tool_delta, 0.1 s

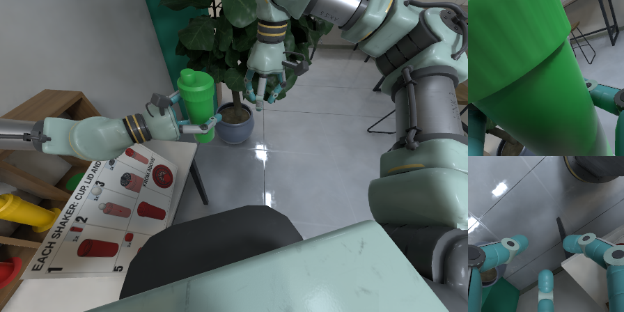R 79 263 408, 0 100 0, -97 0 -26, 43, tips 0 -30 147, 25 15 146, -26 15 147. L -63 242 335, 83 11 55, 55 2 -84, 44, tips 0 36 146, 22 -14 145, -23 -16 145. Base. Head -15 52. Camera 1438, 0 79 61, 100 0 0

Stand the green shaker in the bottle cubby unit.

R501501500500500500501t500500500i500500500m500500499 L500495494502500499485t500491498i500504499m502506499 B500500500
